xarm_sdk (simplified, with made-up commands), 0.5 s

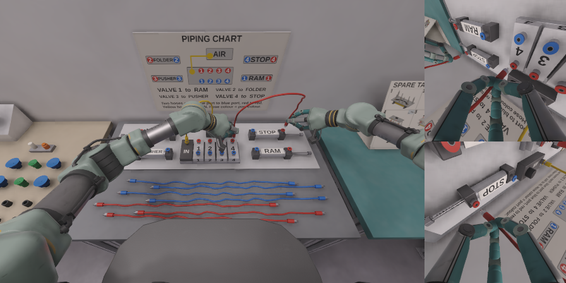R 666 -339 135, 57 56 -60, 41 44 80, 0, tips 0 -3 144, 7 2 148, -7 2 148. L 603 -86 136, 40 -61 -69, -43 54 -72, 0, tips 0 4 143, 7 -1 147, -7 -2 146. Base. Head 0 50. Camera 104 -2 671, 64 0 -77, 0 -100 0
right.set_servo_cartesian([666.4, -339.0, 134.8, 126.8, 1.4, 135.2])
right.set_gripper_position(0)
right.move_thumb(0.0, -3.3, 143.7)
right.move_index(7.4, 1.9, 147.8)
right.move_middle(-7.3, 2.3, 147.5)
left.set_servo_cartesian([603.4, -85.7, 136.3, -133.6, -2.6, -144.5])
left.set_gripper_position(0)
left.move_thumb(0.0, 4.3, 142.9)
left.move_index(7.2, -1.3, 146.6)
left.move_middle(-7.4, -1.8, 146.5)
base.move(0.0, 0.0, 0.0)
head.move(0.0, 50.1)

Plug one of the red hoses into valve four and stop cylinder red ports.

right.set_servo_cartesian([665.0, -339.1, 133.1, 127.4, 0.5, 135.2])
right.set_gripper_position(252)
right.move_thumb(0.0, 18.5, 127.7)
right.move_index(-29.6, -17.2, 112.3)
right.move_middle(29.6, -16.9, 112.6)
left.set_servo_cartesian([603.5, -84.7, 134.0, -134.0, -2.6, -144.5])
left.set_gripper_position(221)
left.move_thumb(0.0, -15.6, 128.7)
left.move_index(-27.6, 15.9, 114.2)
left.move_middle(26.9, 15.6, 115.0)
